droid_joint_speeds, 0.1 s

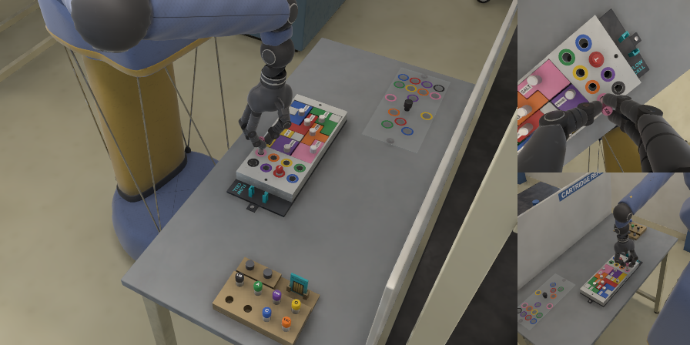R joints 114 29 -117 129 -71 11 -54, 561 -118 943, -5 -9 -99, -50 -86 11, 4, tips 0 -13 176, 15 8 177, -15 18 178. Torso joints 673. Base. Camera 1201 -902 1916, -43 52 -74, 76 65 1

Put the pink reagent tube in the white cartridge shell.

[-0.03, 0.00, -0.01, 0.00, 0.01, -0.04, 0.00, 1.00, 0.000, 0.000, 0.000, 0.000, 0.000, 0.000, 0.000, 0.000, 0.000, 0.000, 0.000, 0.000, 0.00]
